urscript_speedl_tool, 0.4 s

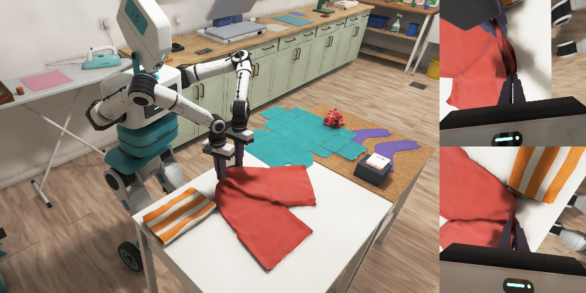R 35 865 975, 12 99 -4, -84 12 53, 9. L 114 867 1073, 5 99 -15, -70 14 70, 4. Base. Camera 1099, 2 59 81, 100 -3 0

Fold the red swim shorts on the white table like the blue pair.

speedl(in_tool([0.005, -0.046, -0.081, 0.13, 0.01, 0.08]), a=5) # right
rq_move(245) # right
speedl(in_tool([0.004, -0.061, -0.087, 0.10, 0.02, -0.01]), a=5) # left
rq_move(255) # left
set_base([0.000, 0.000, 0.000])
